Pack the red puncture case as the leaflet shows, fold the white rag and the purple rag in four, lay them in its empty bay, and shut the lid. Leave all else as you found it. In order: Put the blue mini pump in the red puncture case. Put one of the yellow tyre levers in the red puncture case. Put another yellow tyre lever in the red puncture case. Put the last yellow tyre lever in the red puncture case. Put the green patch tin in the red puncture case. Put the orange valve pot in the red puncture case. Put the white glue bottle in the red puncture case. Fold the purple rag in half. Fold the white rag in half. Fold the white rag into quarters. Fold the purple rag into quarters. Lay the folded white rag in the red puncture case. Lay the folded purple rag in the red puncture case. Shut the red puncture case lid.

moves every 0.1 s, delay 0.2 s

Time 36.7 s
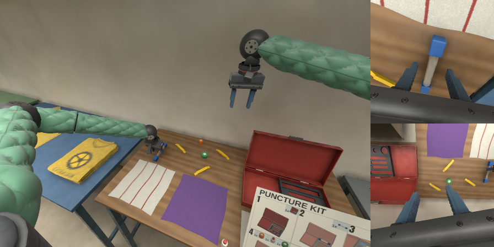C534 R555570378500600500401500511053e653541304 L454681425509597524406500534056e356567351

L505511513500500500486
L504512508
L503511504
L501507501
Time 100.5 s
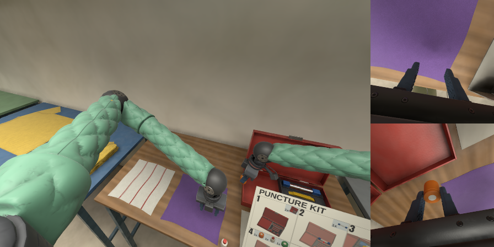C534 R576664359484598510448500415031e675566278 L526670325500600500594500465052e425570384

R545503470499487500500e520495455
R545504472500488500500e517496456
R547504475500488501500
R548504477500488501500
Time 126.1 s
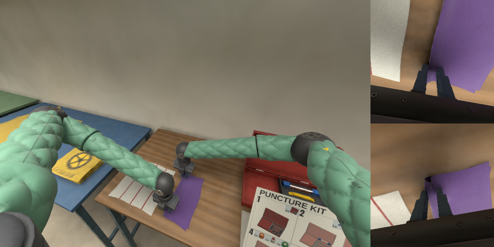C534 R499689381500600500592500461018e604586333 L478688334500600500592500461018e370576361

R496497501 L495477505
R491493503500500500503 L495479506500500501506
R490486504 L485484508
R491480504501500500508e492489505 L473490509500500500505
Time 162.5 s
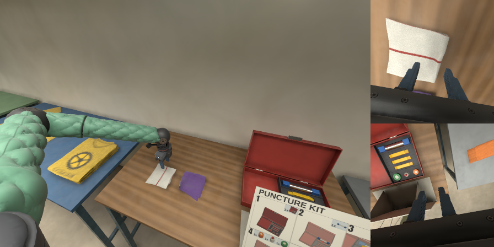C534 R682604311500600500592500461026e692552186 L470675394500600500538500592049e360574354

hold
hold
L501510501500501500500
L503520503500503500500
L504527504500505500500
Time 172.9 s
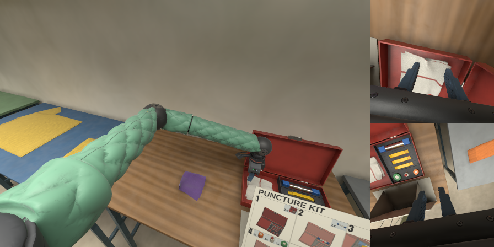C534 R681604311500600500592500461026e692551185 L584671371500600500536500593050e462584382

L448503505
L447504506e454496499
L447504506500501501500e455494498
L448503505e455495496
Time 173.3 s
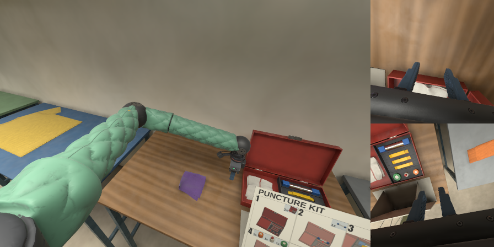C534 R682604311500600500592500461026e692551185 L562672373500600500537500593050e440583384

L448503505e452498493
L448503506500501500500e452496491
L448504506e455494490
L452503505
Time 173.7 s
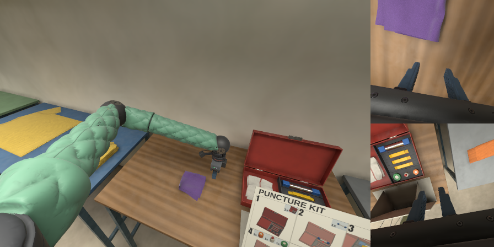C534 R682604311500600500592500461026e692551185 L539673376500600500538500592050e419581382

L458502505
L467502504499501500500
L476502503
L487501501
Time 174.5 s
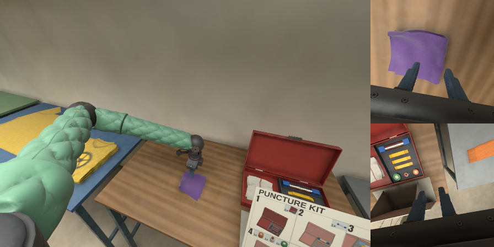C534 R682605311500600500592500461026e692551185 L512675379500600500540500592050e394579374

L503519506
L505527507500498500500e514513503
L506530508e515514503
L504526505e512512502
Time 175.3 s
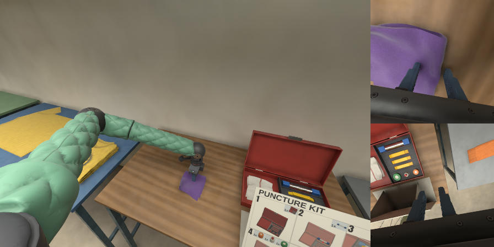C534 R682605311500600500592500461026e692552185 L515690383499600500537500593048e400586376

L499504500501499500490
L499503500501499500490
L499503500501499499490
L499504500501499499490
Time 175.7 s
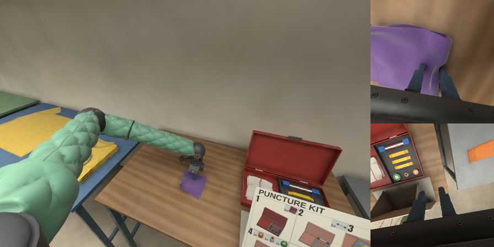C534 R682605311500600500592500461026e692551186 L515690383499600500536500593030e400586376

L499504500501499500490
L499504500501499500490
L499504500501499499490
L499504499500499499491
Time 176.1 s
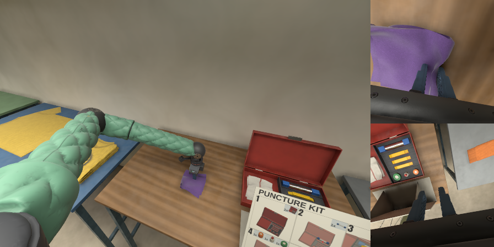C534 R682605311500600500592500461026e692551186 L515690383499600500534500594020e400586376

L499504498500499500494
L499504498500499500495
L498504498500499500495
hold
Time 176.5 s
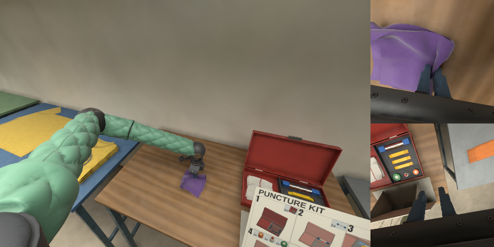C534 R682605311500600500592500461026e692551186 L515690384500600500533500594009e400586376

hold
L498501498
L498498498
hold
hold
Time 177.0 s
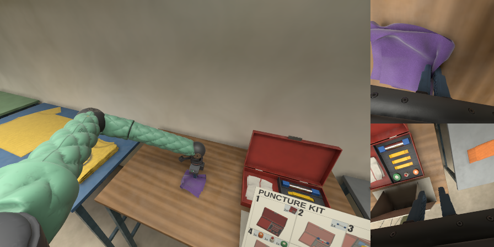C534 R682605311500600500592500461026e692551186 L515689384500600501532499595007e399586375

hold
L497490495
L496477492
L494465489e490482500
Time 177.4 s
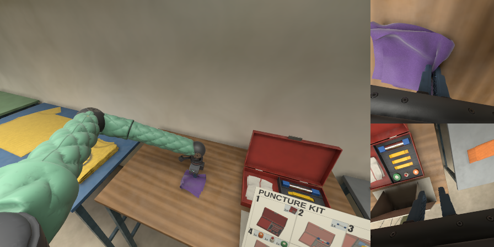C534 R682605311500600500592500461026e692551185 L515688383500600500532500595005e399586375

L493457486e488479499
L494451484e488476499
L497450483500500500490e492476500
L508453483
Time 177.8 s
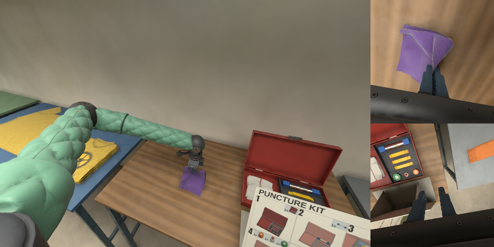C534 R682605311500600500592500461026e692552185 L513672378500600501532499595003e394579375

L522456483
L534465483
L542471484499501500500e543490515
Re501503503 L545476484e548491515
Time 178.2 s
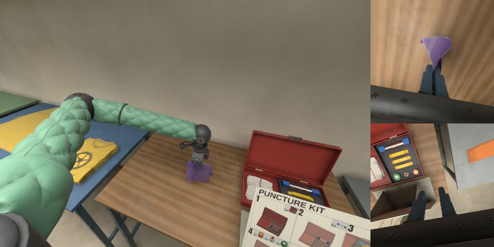C534 R682604311500600500592500461026e692551186 L519652371500600501532499595003e395570376

L546479485e550493513
L547484484e552496512
Re500499504 L550485484e553494510
L551491483500501500500
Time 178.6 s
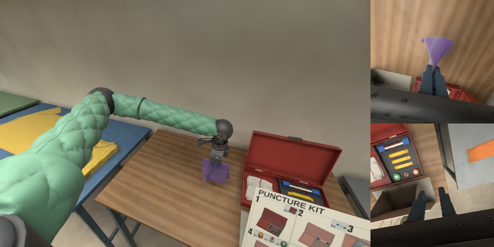C534 R682606311500600500592500461026e692553185 L539642364500600500533500594003e414567382

L551493484
L550502483500501499500
L550504484e555506499
L550508484500501499500e555505497
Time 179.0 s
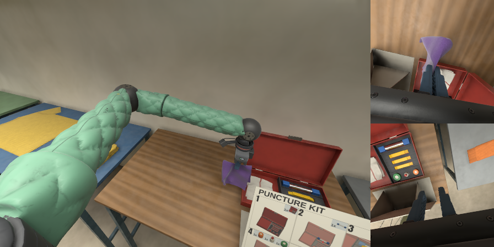C534 R682605311500600500592500461026e692552185 L562638357499600500534500594003e439564386

L549511484
L549513483
L547516484
L532525487
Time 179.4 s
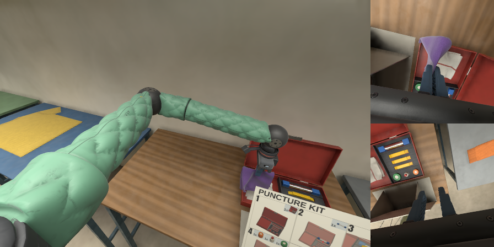C534 R682604311500600500592500461026e692552186 L585642351500600500535500594003e462567385

L517534490e524519492
L505538495500501499500
L501537502
L503532512
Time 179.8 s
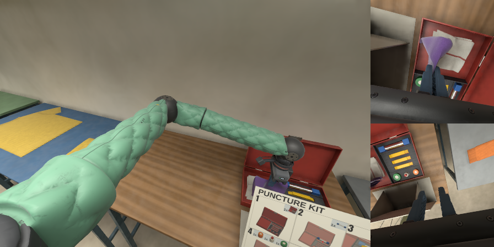C534 R681604311500600500592500461026e691552186 L597654346500600500535500594003e478574381

L507525522
L509520526
L509520527e508509496
L508520525e511509495
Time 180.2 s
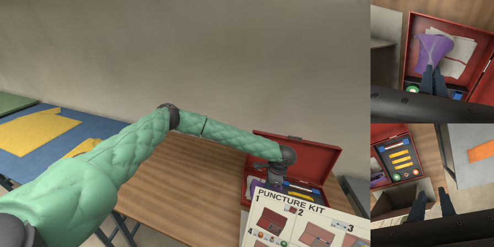C534 R681604311500600500592500461026e691552186 L600667353500600500536500593003e480582379

L507521524e510510495
L507521521e511513494
L506521519
L505518515
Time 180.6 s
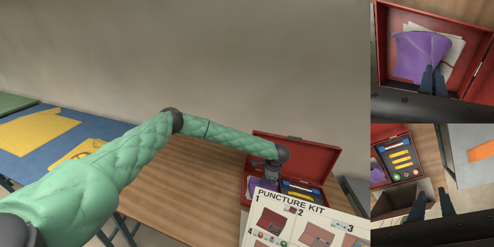C534 R681605311500600500592500461026e691552186 L604676364500600499536501593003e483586378

L503516512
L501509506
L499503502
hold
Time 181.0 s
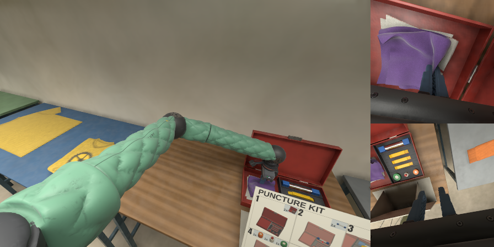C534 R681605311500600500592500461026e691552185 L606684370500600500536500593003e485591376

hold
L499499499500500500523
L499498500500500500540
L499498500500500500540
hold
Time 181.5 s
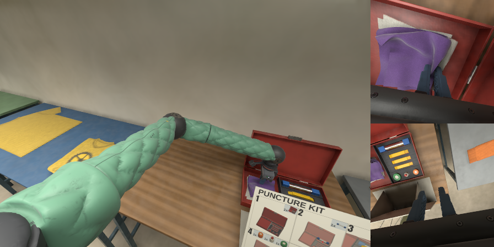C534 R681605311500600500592500461026e691552185 L606684370500600500536500593020e486592375

L499499499
hold
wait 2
L499489499
L499477498
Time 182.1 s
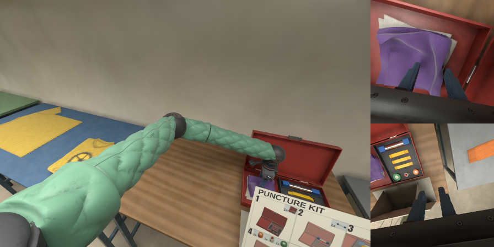C534 R681605311500600500592500461026e691552186 L606683370500600500536500593049e486592376

L499464497e499479505
L500457497500502500504
L507457497500509500500
L514462495500515501507
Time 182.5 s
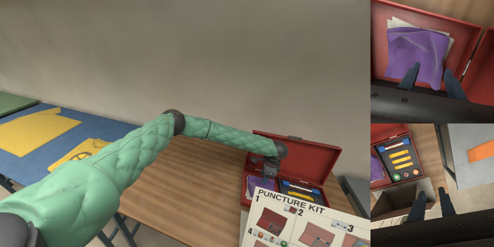C534 R681605311500600500592500461026e691552185 L606674369500600500536500593049e485586377

L517466495500518500500
L517467495500518500503e519481496
L518466496500518500500e520480495
L518466496500518500503e521484494
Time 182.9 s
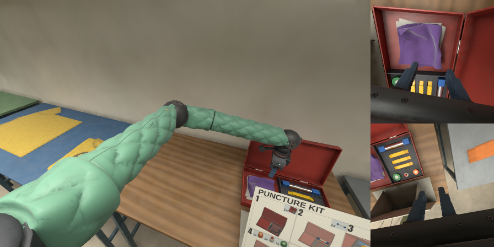C534 R681605311500600500592500461026e691552186 L612657368500600500553500585056e488578378

L517467495500518500500e518485494
L518466495500518500503e519484493
L517467496500518500500e518484493
Re501500503 L517466495500519500503e518484493
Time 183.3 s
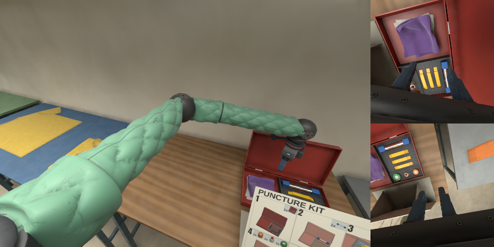C534 R681605311500600500592500461026e691552186 L620642366500600500574500567062e496569376

L517467497500518500500e520486491
L517467497500518499503e520485491
L515473500500518499500
L515473504501518500503
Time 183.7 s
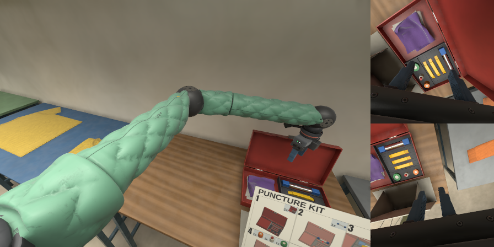C534 R681604311500600500592500461026e691552186 L628627365500600500590501544068e503561373

L513478511501518500500
L512482515500518500503
L510487522500518500500
L509492526500518499503e514497492
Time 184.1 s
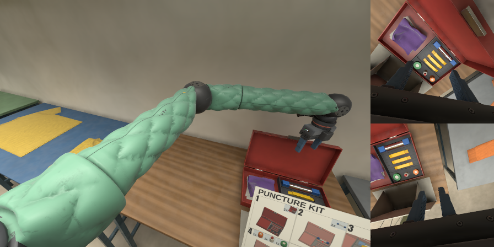C534 R681604311500600500592500461026e691552186 L635616367500600500598500518074e509556370

Re501501503 L508495531500518499500
L506497534501518500500
L505501533501517500500
L505499530501515499504
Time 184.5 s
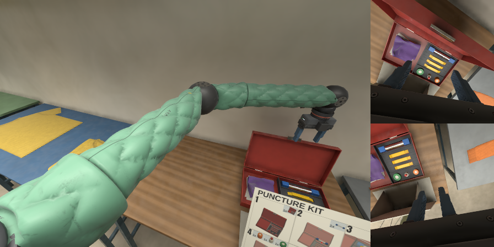C534 R681605311500600500592500461026e691552186 L640613379500600499599500490080e514555367

L503500524500511499500
L501499516500508500500
L500499507501504500500
hold
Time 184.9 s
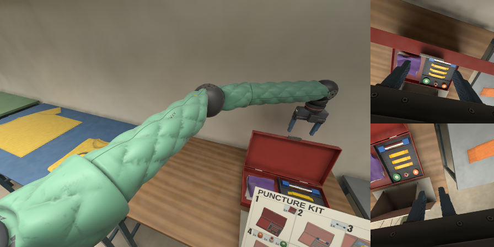C534 R681605311500600500592500461026e691553186 L642613392500600499595500468084e519556364

L498500500
hold
hold
hold
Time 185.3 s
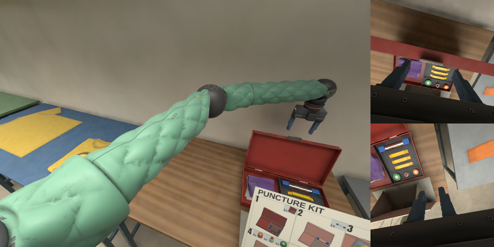C534 R681605311500600500592500461026e691553186 L643613394500600500594500465084e520556363

Re500500503 L498507499500501500496e506502496
L498515498500501500493
L497520498
L497521498
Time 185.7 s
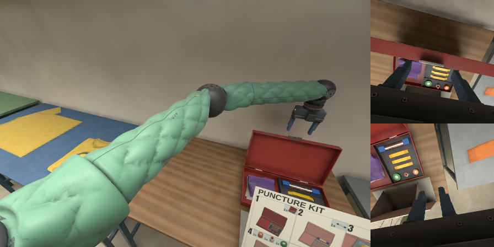C534 R681604311500600500592500461026e691552186 L643614394500600500593500464077e520555363

L498519498
L498515498
L498507499
hold
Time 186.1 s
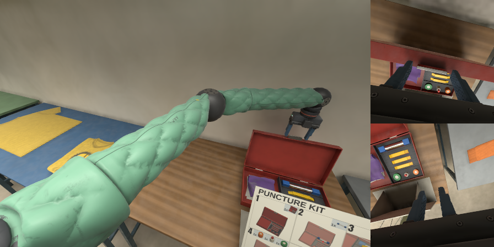C534 R681604311500600500592500461026e691552185 L643622393500600500593500464077e520560363

hold
L499500499500500500460
L499500499500500500460
L498500499500500500460
L498499500500500500460
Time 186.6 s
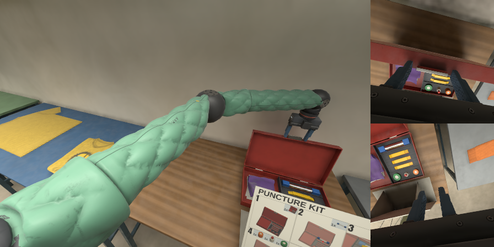C534 R681604311500600500592500461026e691552186 L643624393500600500593500464077e520562363

L498499499500500500490
L498499499500500500490
L498499499500500500490
hold
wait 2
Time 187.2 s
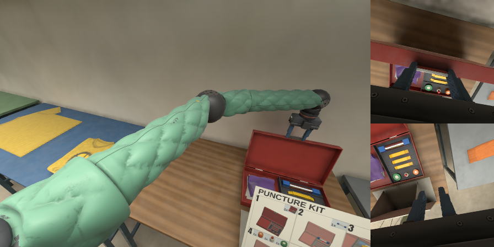C534 R681604311500600500592500461026e691552185 L643624393500600500593500464060e520562363

hold
L495497492
L492495483499500500500e495497503
Re501498503 L488494474497500501500e492497506
L486494466496501501500e490498507
Re501504503 L484496462496500502500
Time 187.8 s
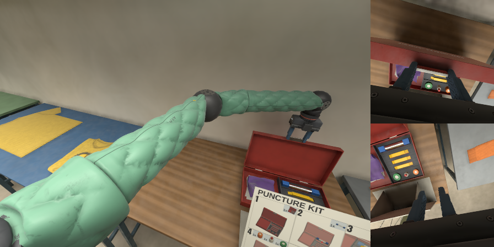C534 R681606311500600500592500461026e691553185 L641625389500600500594500465060e517563365

L483499460495500502500e489506506
Re501494504 L483502459495500502500e491510506
L483505459495500502500e492511504
L484508460495501502500e494512503
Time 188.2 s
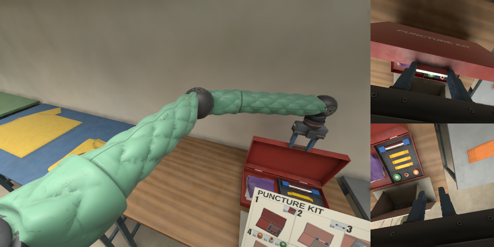C534 R681606311500600500592500461026e691553185 L634624373498600495594500465060e510562369

L484510461495500502500e495511502
Re501499504 L484514460495501502500e496513502
L485516462495501502500e496514501
L485520463495500502500
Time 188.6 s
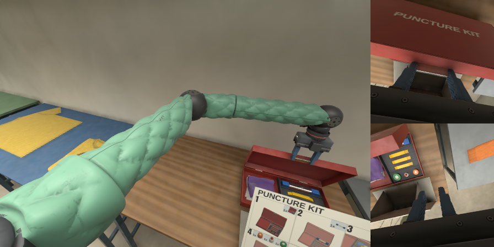C534 R681606311500600500592500461026e691553185 L628628356496599490594500465060e505565371

L486523466496500501500
L487527468
L488529470
L488532472e501518497
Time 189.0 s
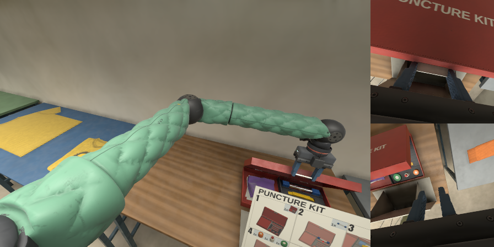C534 R681604311500600500592500461026e691552186 L623635341494599485594500465060e502570373

L489533475
L490535478
L491537480
L492538483e503523494
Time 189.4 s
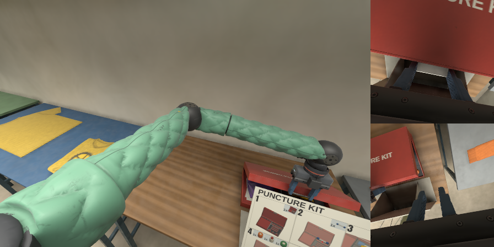C534 R681605311500600500592500461026e691552186 L618650329494599485594500465060e501578372

L493539486e502522494
L494537490e502521494
L496533492
L497528495499501500500
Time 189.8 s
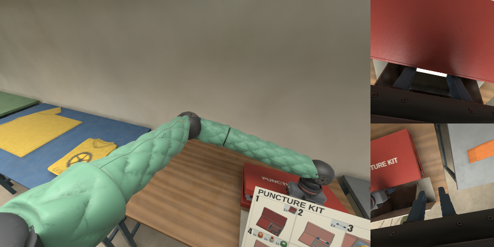C534 R681605311500600500592500461026e691552186 L616667323494599485594500465060e501587370

L497524497
L498518498
L498514498
L499508499
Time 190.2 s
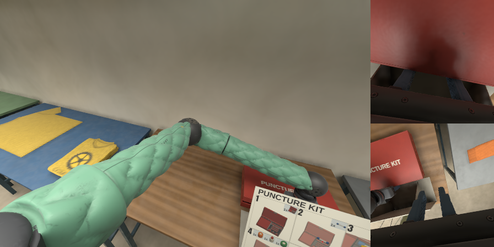C534 R681605311500600500592500461026e691552186 L615679321495599487594500465060e502594368

L499503500
hold
hold
L499502500499501500518
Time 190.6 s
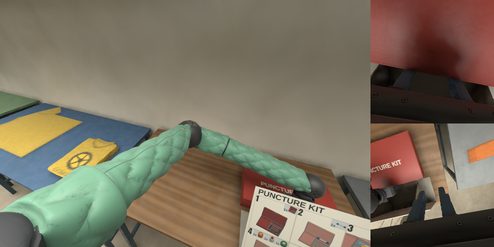C534 R681605311500600500592500461026e692552186 L615681321494599485594500465060e502596368

hold
hold
hold
L500494501
L500484502
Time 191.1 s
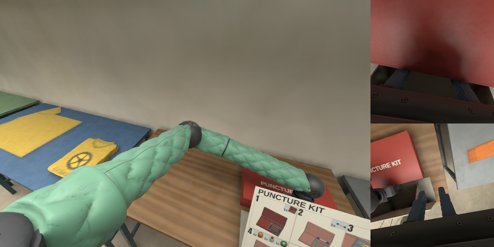C534 R681605311500600500592500461026e691552186 L615682320494599484593500464078e502597367

L500472504e501485504
L501464506e502480505
L503458509e500477506
L505456514e502476505
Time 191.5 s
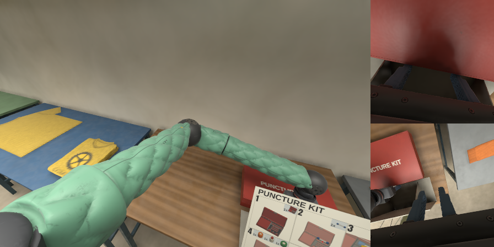C534 R681605311500600500592500461026e691552186 L615676321494599484593500464078e502594369

L506456518e503476504
L506458518e503478503
L504465515e502483502
L503474511e502488501
